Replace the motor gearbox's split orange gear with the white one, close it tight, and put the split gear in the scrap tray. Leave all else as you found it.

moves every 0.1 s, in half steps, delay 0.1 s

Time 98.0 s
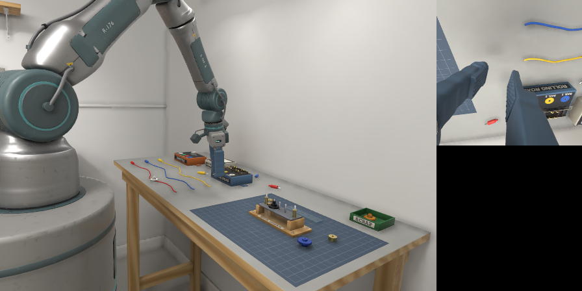C509 R505566503511598516478487597034e459433442

R393502545503512486500
R393504545503512486500
R395504546504512484500
R395506546503514482500
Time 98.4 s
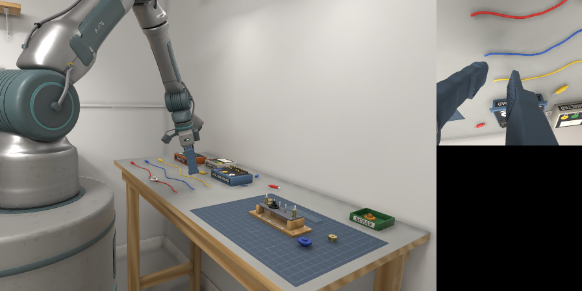C509 R481567515523596517485486598034e445431448

R395508546503514480500
R395510546503514480500
R401512542503514480500
R419516534503512482500
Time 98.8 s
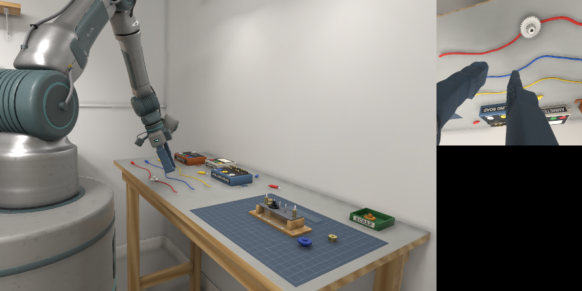C509 R459570525537592515492486599034e429434456

R441518525501508485500
R468516511
R489512502501502498500
hold
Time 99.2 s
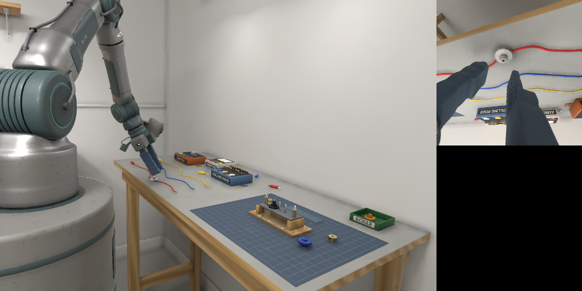C509 R449573529545588514496487599034e418440463

R501500498
hold
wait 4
R502498494
hold
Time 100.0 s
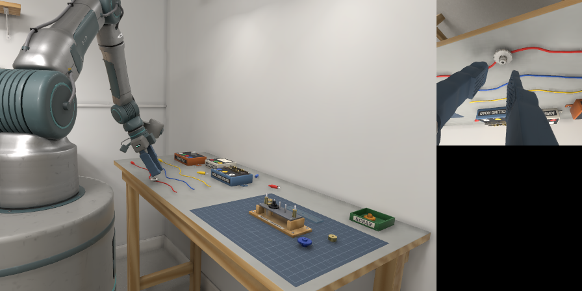C509 R449574530545588514496486599034e418441464

hold
hold
R496508499
R493520502
R494526500
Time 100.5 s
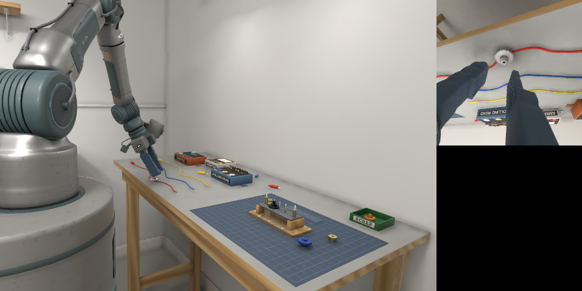C509 R449574529545588514496486599034e418441464

R497524497
R500518494502500501500
R500510496
hold
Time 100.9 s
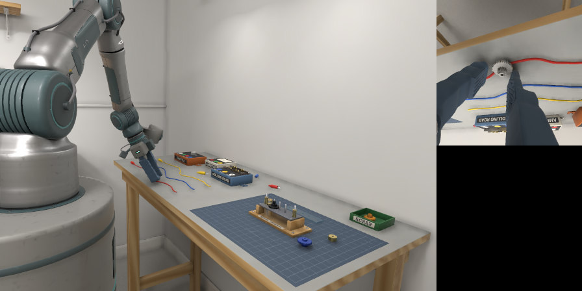C509 R448580530545588514496486599034e418445467

R499500497
R499498497500500500467
hold
hold
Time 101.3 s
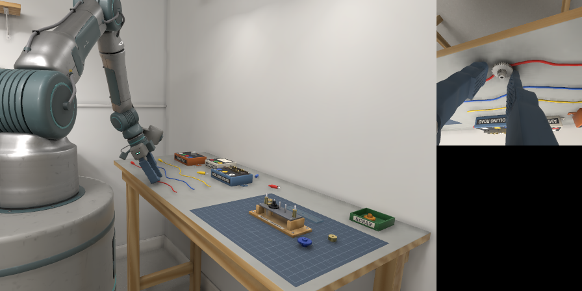C509 R448581529545588514497486599032e418445467

hold
hold
hold
R501492498
R504486495
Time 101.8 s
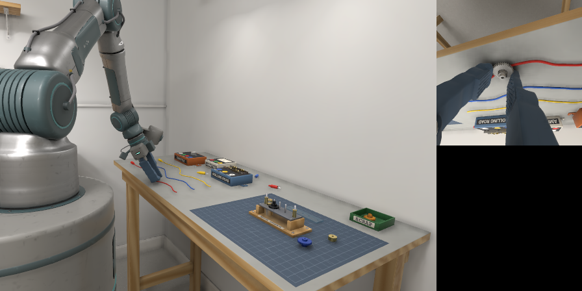C509 R448581529545588514497486599026e418445467

R521474478500506500500
R543464460500514500500
R569460441500522500500
R585464427500524500500
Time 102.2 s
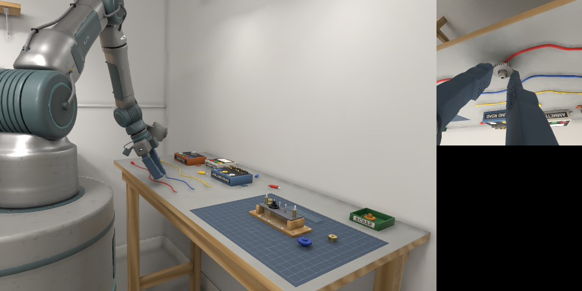C509 R454576525546588512502486599026e420442464

R592470421500526500500
R592472421498526499500
R592476419499528497500
R592476419499526497500
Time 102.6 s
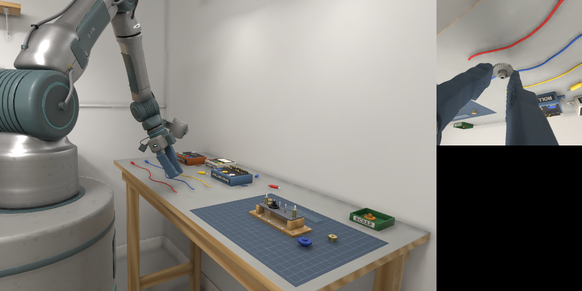C509 R470571511546589505518486597026e430435457

R592478419501526498500
R592478419500526500500
R594480420498528499500
R594482420498528499500
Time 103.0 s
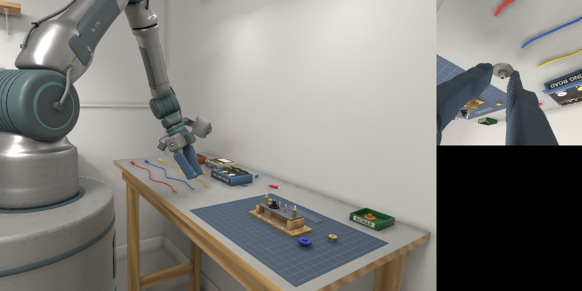C509 R491567493546589495537486592026e440430449

R592482419499526497500
R592484419501526498500
R592484419499526497500
R592486421498526499500
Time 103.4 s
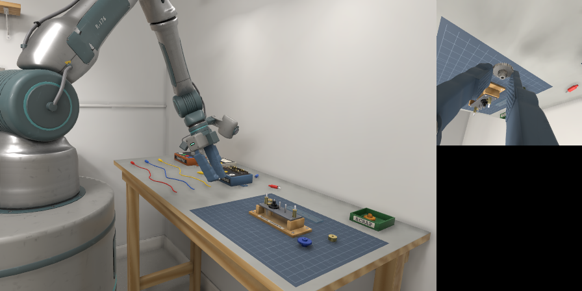C509 R510564477545589486554486583026e451428442

R592486421498526499500
R592488419501526498500
R594490420501526498500
R594492420501526498500
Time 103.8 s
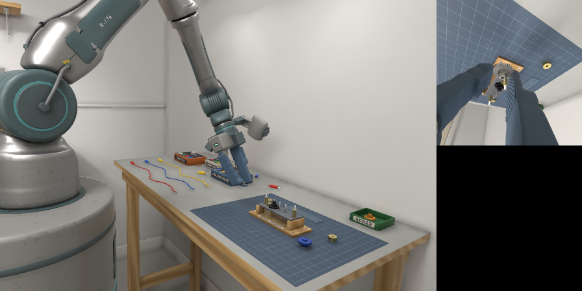C509 R527562463542589479566486573026e461429435

R592496421498526499500
R588500424498524499500
R573506438499520497500
R554512452499516497500
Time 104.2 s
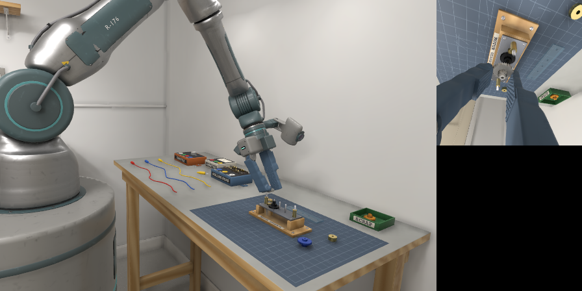C509 R545561447537589472579487560026e472432428

R527514474
R509512493
R498506499501500498500
hold
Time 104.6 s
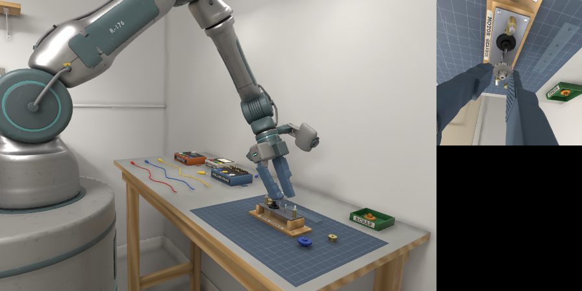C509 R553565441535588469583486554026e478436426

hold
hold
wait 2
R497498501
hold
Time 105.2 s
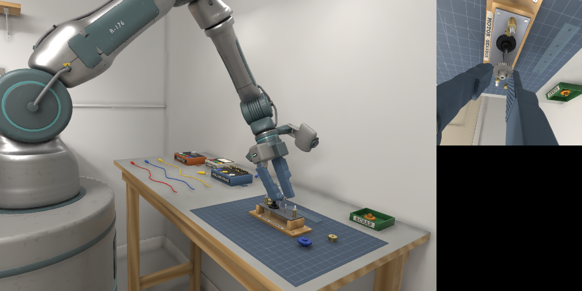C509 R553565441536588469583486554026e478436426

R497498501
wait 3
R496498499
R494500498
R496504499
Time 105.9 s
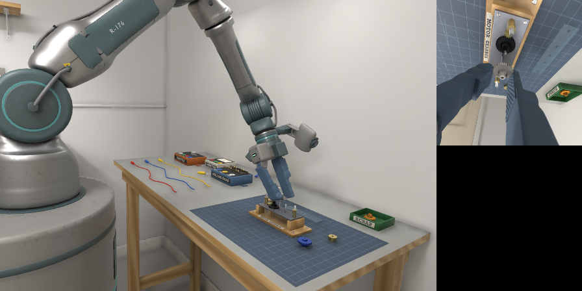C509 R553565441536588469583486554026e478436427

R498510499
R498514499
R498518499
R498518499
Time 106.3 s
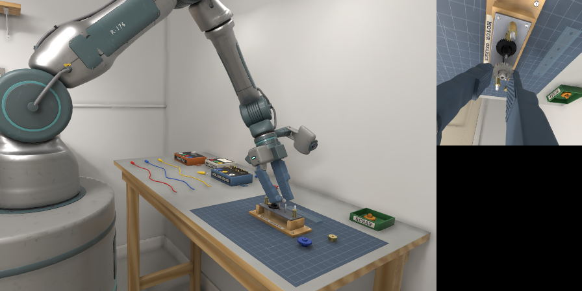C509 R552567441535588469583486554026e479437427

R498520499
R498516499
R498510499
hold
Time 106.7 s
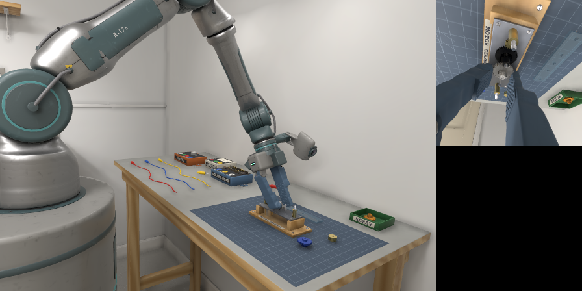C509 R552571441536588469583486554026e480440429

hold
hold
R496498499500500500510
R496498499500500500507
hold
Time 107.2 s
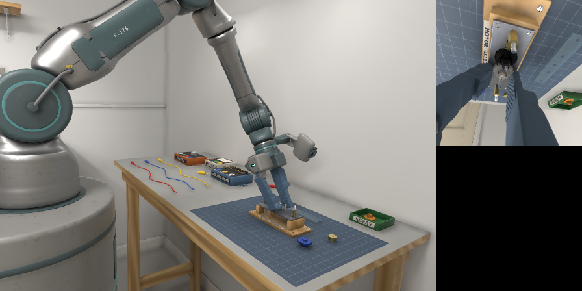C509 R552572441536588469583486554029e481440429

hold
R499498497
hold
hold
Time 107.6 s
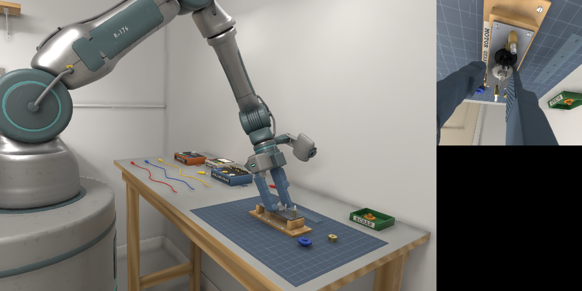C509 R552572441536588469583486554036e481440429

hold
hold
hold
R498494499
R500490500
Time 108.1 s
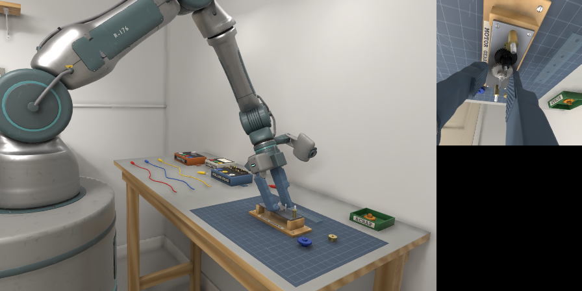C509 R552572441536588469583486554033e481440429

R500480500
R498474499
R498466499
R500464496500500500504
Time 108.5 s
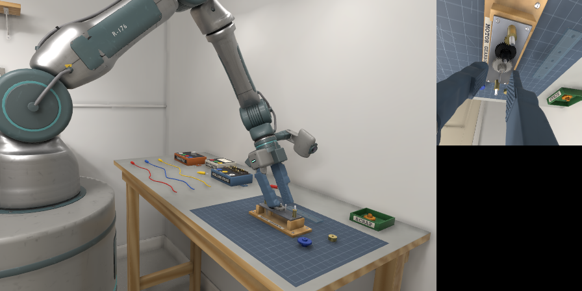C509 R553569441536588469583486554033e479438428

R507464477
R514468452
R523480421
R528494402501502498500
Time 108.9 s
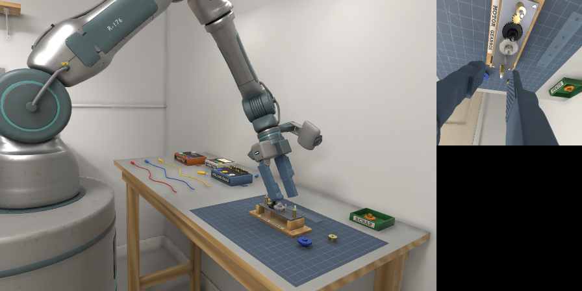C509 R554562435536588469583486554037e478434424

R530514392
R530528398501500498500
R521544422
R512550451
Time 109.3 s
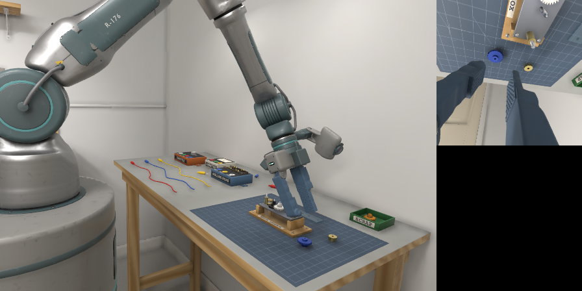C509 R560565417536588469583485554037e482433414

R503538480
R500520494
R497504501
hold
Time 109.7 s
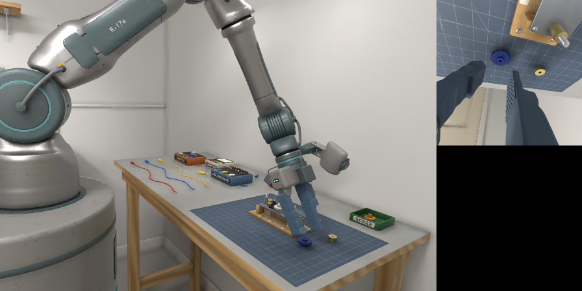C509 R562573410536588469583485554037e487438412

R497498501
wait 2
R496510499501500498500
R496522499
R496528499
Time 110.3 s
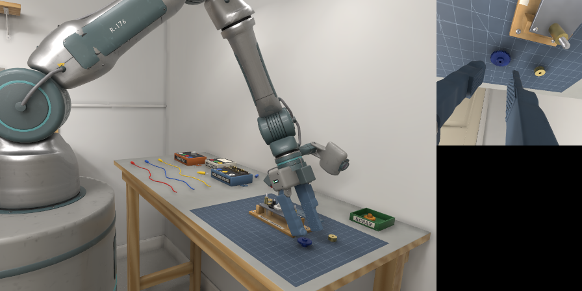C509 R562573410536588469583485554037e488438412

R496524499
R494518498
R496512499
hold
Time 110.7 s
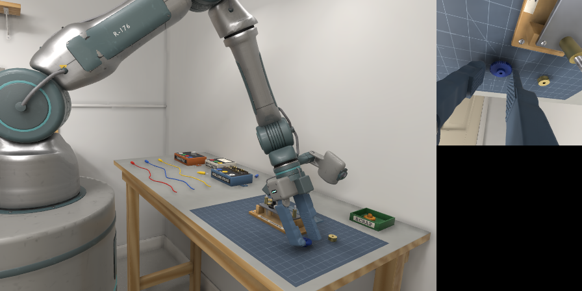C509 R562579410537588469583484554037e491442413

hold
hold
R496498500500500500463
hold
hold
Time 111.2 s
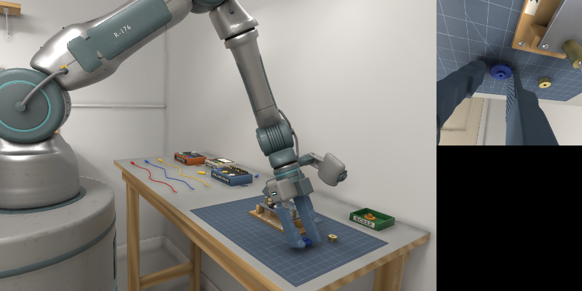C509 R562580410537588470583484554037e491442413

hold
hold
R498496499
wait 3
R498494499
R497486501
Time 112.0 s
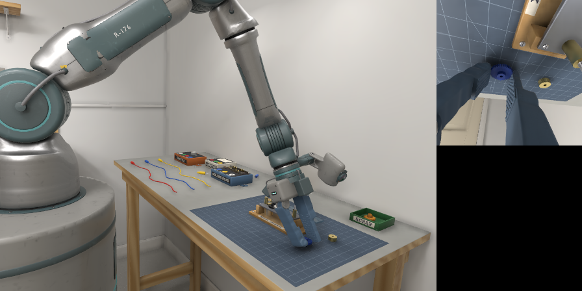C509 R561580410537588469583484554029e491442413

R496464511
R493444525
R488432544
R484430560
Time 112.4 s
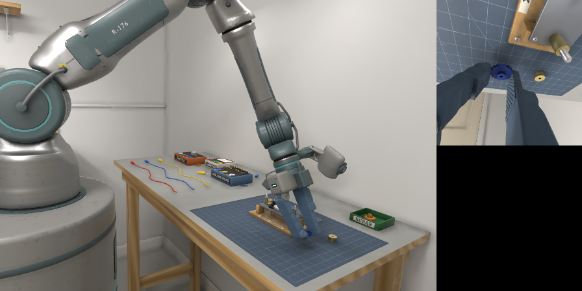C509 R561576411537588470583484554029e488438413

R481434574
R481442578
R482460577
R483480568
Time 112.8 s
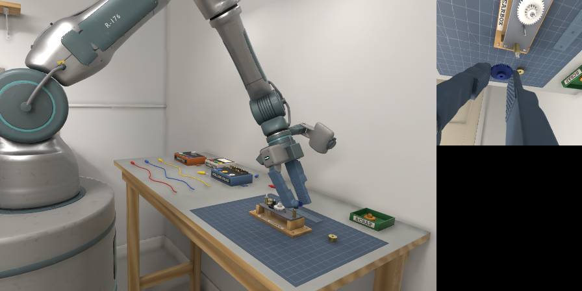C509 R558563424537588469583484554029e479432418

R488504549
R491522529
R496524511
R497516503
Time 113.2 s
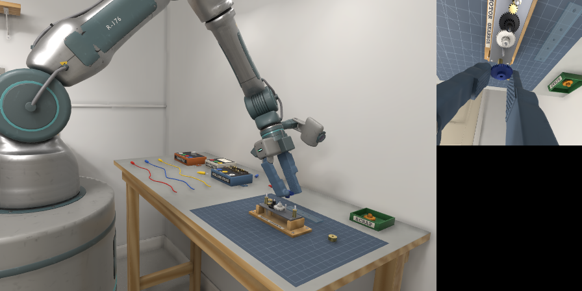C509 R556561437537588469583484554029e478434423

hold
R497500497
R499498497
hold
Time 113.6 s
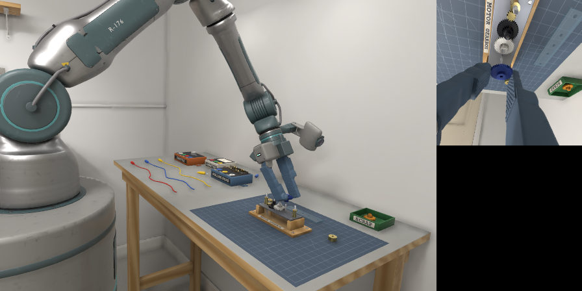C509 R556563437537588470583484554029e478435424

hold
R498502499
R498506499
R499508497
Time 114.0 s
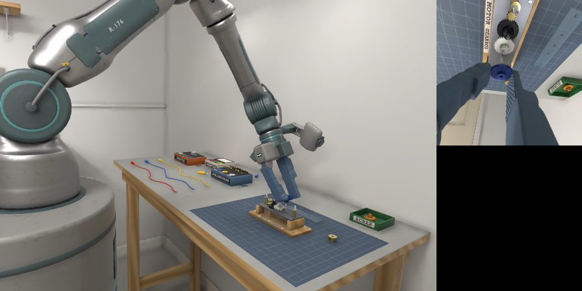C509 R556564437537588470583484554029e479435424

R499510497
R496514499
R496518499
R498520499
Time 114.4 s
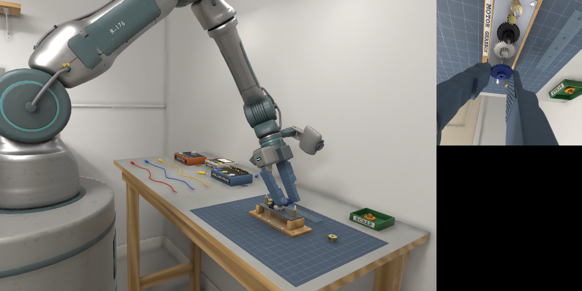C509 R556567437537588470583484554029e480437425

R498518499
R498514499
R498510499
hold
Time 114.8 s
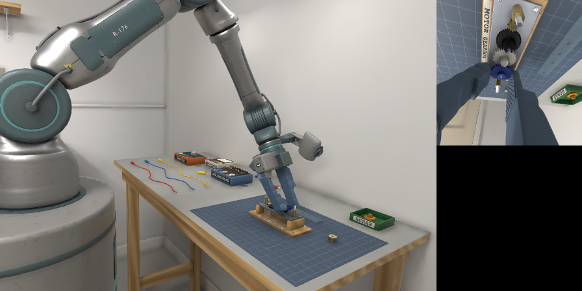C509 R556571437537588469583484554029e482439426

hold
hold
R498498499500500500510
R498498499500500500508
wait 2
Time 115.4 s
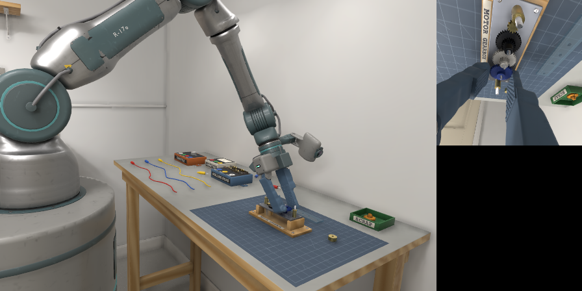C509 R556571437537588469583484554036e482439426

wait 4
R500494500
R500488500
R500480500
R498474499
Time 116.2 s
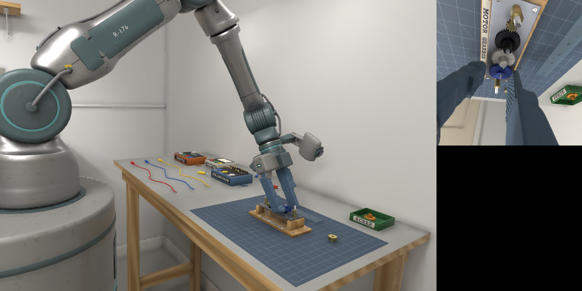C509 R556570437537588469583484554037e482439426

R498468499
R500464500
R508462507
R518464520
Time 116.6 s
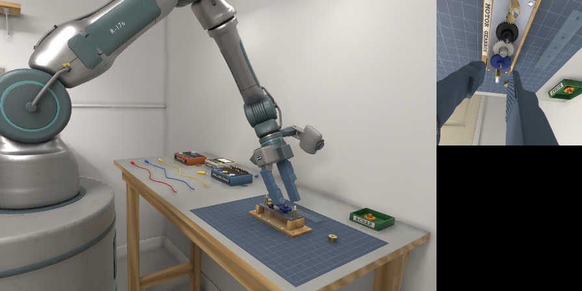C509 R556566437537588470583484554037e479436425

R538482540
R555504557
R565528565
R562542562
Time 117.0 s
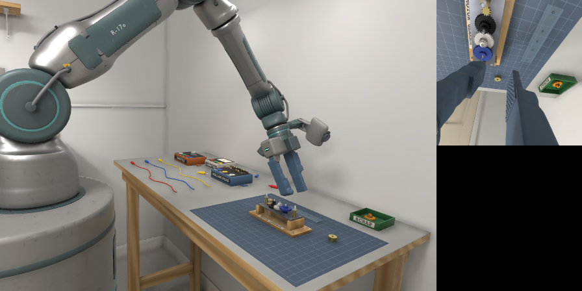C509 R563561444536588469583485554037e481439427

R546550547
R527550530
R512536513
R503518503
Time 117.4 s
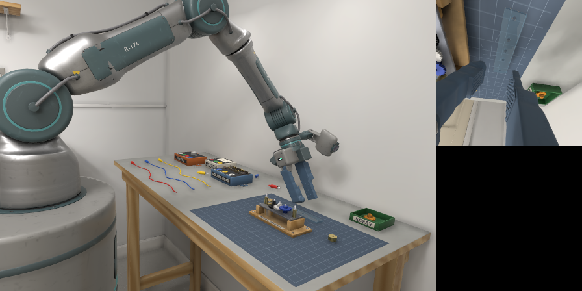C509 R573570454536588469583485554037e489453434

hold
hold
R499498497
hold
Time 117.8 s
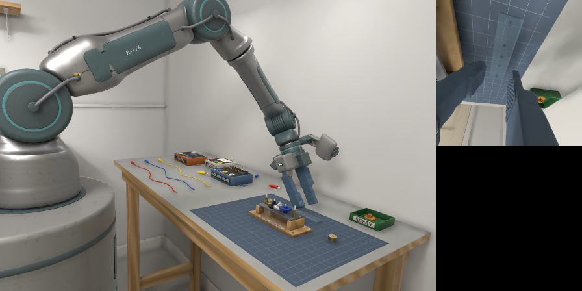C509 R574574455537588469583484554037e490455435

hold
R498498499
R498500499
R498512499
R499524497
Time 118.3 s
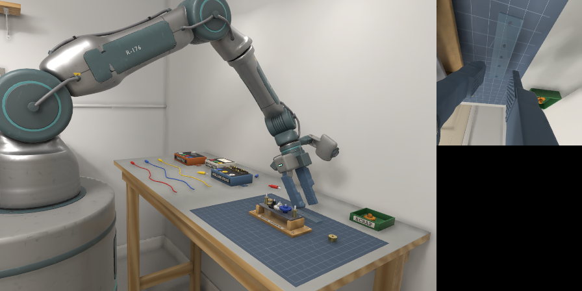C509 R574574455537588469583484554037e490455435

R497530497500498500500
R497524497
R497516497
R497510497
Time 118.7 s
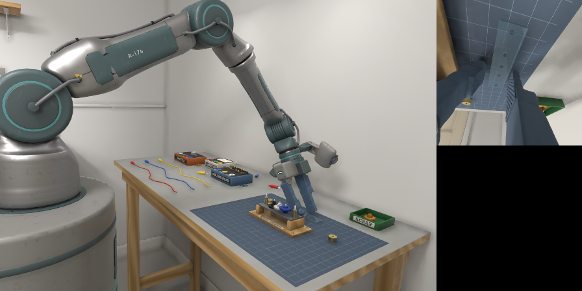C509 R574579455537588470582484555037e491458436

R496506499
R498504499
R498504499500500500464
hold
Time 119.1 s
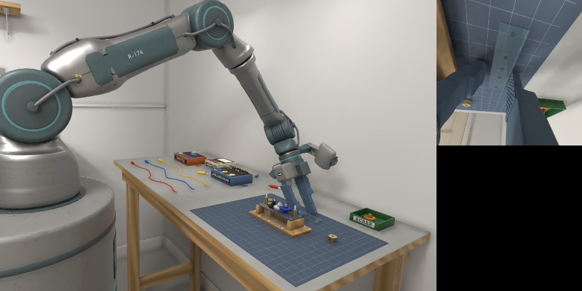C509 R574580455537588470582485555037e492459436

hold
hold
hold
hold
hold
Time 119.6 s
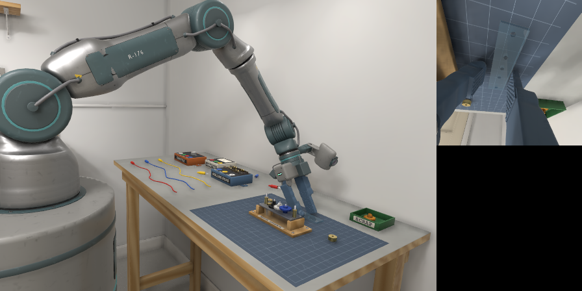C509 R574581454536588469582486555035e492459436

hold
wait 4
R500496500
R499486497
R492456493
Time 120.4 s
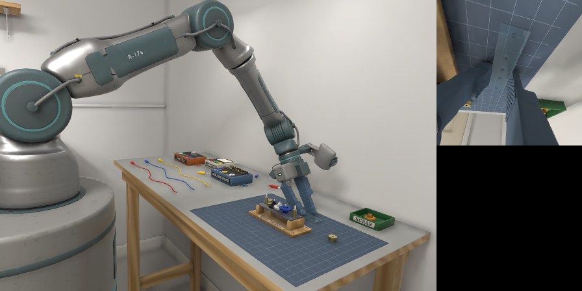C509 R574581455536588469582485555028e492459436

R480426486
R459408474
R440412460500502500500
R425428448
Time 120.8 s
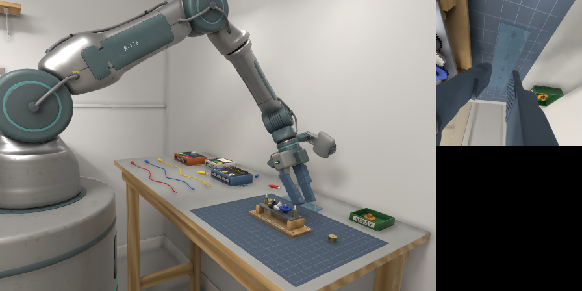C509 R570569452537588470582484555028e487449432

R420452444
R434486454
R454514468
R478524485
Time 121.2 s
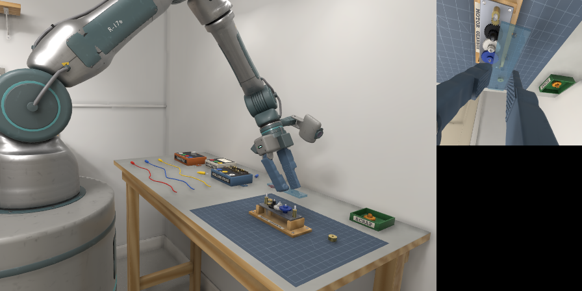C509 R556559443538588470582483554028e476434426

R491516495
R496506499
hold
hold
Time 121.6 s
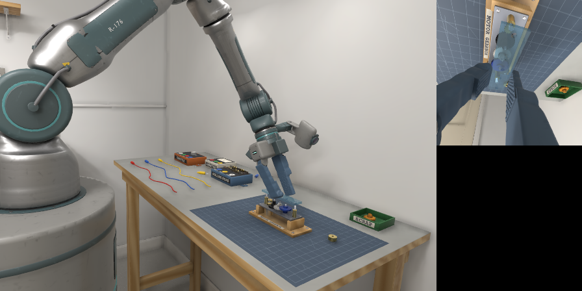C509 R553563441537588469583484554028e477435426

hold
R498500499500498500500
R498502499
R498504499500498500500
R498504499
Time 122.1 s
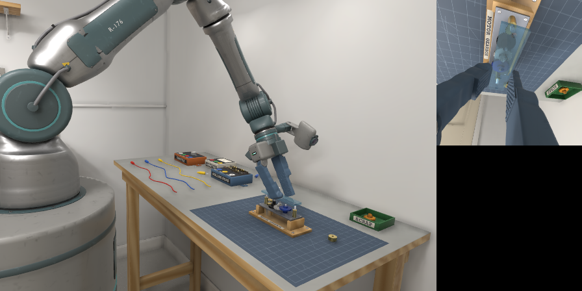C509 R553564441537588470582484555028e477435426

R499508497
R499510497
R499512497
R498510499
